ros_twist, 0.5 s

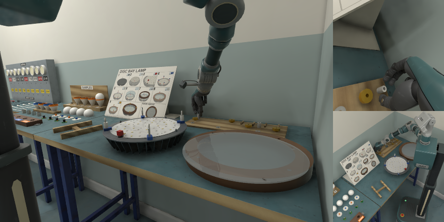R 588 -373 38, 14 -7 -99, 92 39 10, 26, tips 15 26 125, 24 67 125, 6 67 125, -10 40 66, -21 39 60. Base. Camera -351 -407 249, 96 20 -21, 19 -98 -5

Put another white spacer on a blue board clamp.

twist: {linear: {x: 0.000, y: 0.001, z: -0.012}, angular: {x: 0.00, y: 0.01, z: 0.00}}
gripper: {position: 0.026}
thumb: {thumb_x: 0.000, thumb_y: 0.000, thumb_z: 0.000}
index: {index_x: 0.000, index_y: 0.000, index_z: 0.000}
middle: {middle_x: 0.000, middle_y: 0.000, middle_z: 0.000}
ring: {ring_x: 0.000, ring_y: 0.000, ring_z: 0.000}
little: {little_x: 0.000, little_y: 0.000, little_z: 0.000}
cmd_vel: {linear: {x: 0.000, y: 0.000}, angular: {z: 0.000}}
